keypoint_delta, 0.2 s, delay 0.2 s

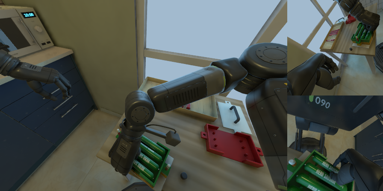R -33 408 93, 10 99 13, -53 17 -83, 8, tips 15 32 124, 15 65 125, 7 45 63, -10 42 56, -22 42 51. L -318 279 274, 0 100 0, -91 0 -41, 17, tips 15 -31 124, 21 -63 125, 4 -63 126, -13 -63 122, -28 -66 109. Base. Head -3 35. Camera 1272, 1 70 72, 100 -1 0

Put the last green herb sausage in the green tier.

R504489503502499503496500496t500497500i500499500r500499501l501500500 L500500500496500498504500502t500500500i500500500m500501500r500500500l500501500 B500500500 E500499
